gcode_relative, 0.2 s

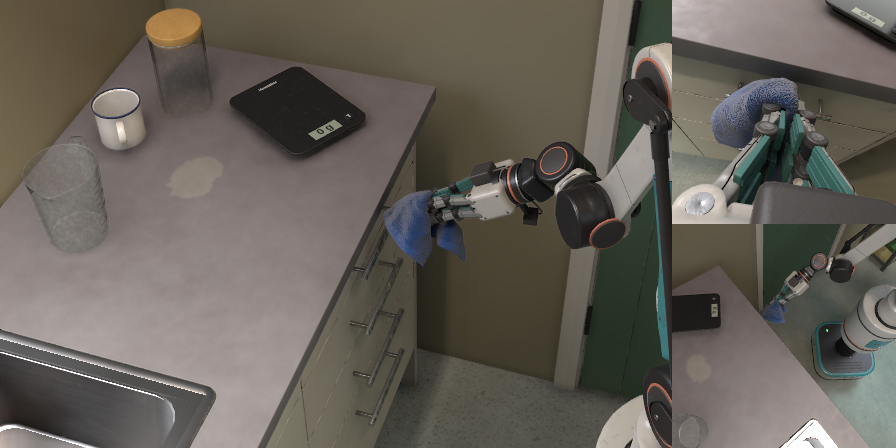R 18 -593 912, 48 -68 -55, -82 -58 0, 5. Camera 853 493 2198, -37 -62 -69, -83 55 -5

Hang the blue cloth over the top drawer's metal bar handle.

G91 G1 X1.1 Y-6.2 Z-1.4 A0.0 B0.1 C-4.9 S0.0
